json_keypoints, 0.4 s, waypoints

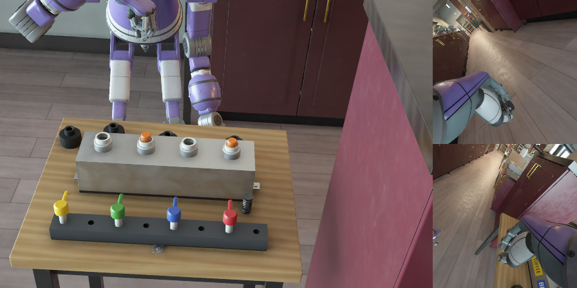R 474 1 1039, 0 0 -100, 41 91 0, 5, tips 15 37 124, 24 57 125, 6 57 125, -10 40 66. L 196 338 327, -13 3 -99, -23 -97 0, 16, tips 15 -31 124, 24 -63 125, 5 -62 125, -11 -43 56. Base. Camera 1871 30 1789, -77 11 -63, 9 99 5
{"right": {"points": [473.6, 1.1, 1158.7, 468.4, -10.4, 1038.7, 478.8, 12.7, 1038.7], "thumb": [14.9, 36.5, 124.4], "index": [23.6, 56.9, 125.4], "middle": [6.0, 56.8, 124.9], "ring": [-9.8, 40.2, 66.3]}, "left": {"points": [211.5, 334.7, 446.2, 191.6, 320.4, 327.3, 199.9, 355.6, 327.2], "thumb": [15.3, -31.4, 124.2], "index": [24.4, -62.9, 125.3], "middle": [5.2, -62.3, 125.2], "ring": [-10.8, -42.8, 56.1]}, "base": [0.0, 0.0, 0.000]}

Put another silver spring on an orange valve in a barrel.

{"right": {"points": [473.4, 1.1, 1159.1, 468.2, -10.5, 1039.2, 478.6, 12.6, 1039.1], "thumb": [15.1, 36.3, 123.9], "middle": [6.0, 56.9, 125.0], "ring": [-9.8, 40.2, 66.4]}, "left": {"points": [296.4, 355.2, 543.0, 314.9, 333.6, 425.9, 324.2, 353.9, 425.7], "thumb": [17.2, -53.1, 116.3], "index": [22.7, -53.0, 122.0], "middle": [5.0, -51.4, 120.3], "ring": [-10.8, -42.9, 56.1]}}
